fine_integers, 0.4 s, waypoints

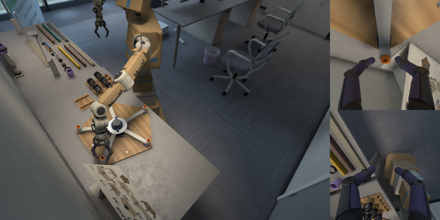R 302 -361 189, 0 0 -100, -100 -9 0, 46, tips 0 -31 146, 0 31 147. L 353 790 69, 12 39 -91, -92 38 4, 47, tips 0 32 146, 0 -32 146. Base. Camera 194 1295 1067, -22 -61 -76, -97 24 9
30236,-36104,18909,23152,-21219,-34,4575,0,-3129,14626,0,3105,14691,35278,78979,6862,-15425,23304,3710,4670,0,3165,14556,0,-3164,14624,0,0,0

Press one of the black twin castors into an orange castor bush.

30243,-36104,18904,23154,-21223,-37,4564,0,-3137,14624,0,3087,14692,35178,78938,7407,-15430,23300,3712,4877,0,3704,14577,0,-3618,14625,0,1,1
